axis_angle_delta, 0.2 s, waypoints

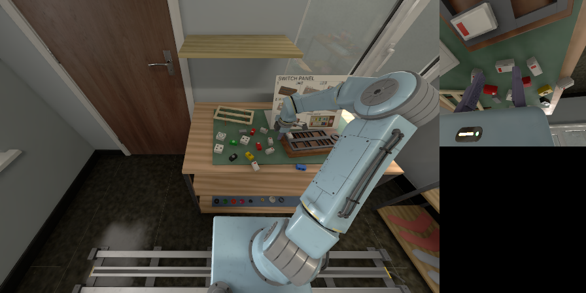R 548 -114 82, 0 0 -100, -100 -3 0, 50. Base. Camera 17 186 636, 64 1 -77, 2 -100 0

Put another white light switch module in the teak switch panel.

position: -0.1 2.3 -1.4; rotation: 0.01 -0.02 -1.00 2.3
base: 0.0 0.0 0.0
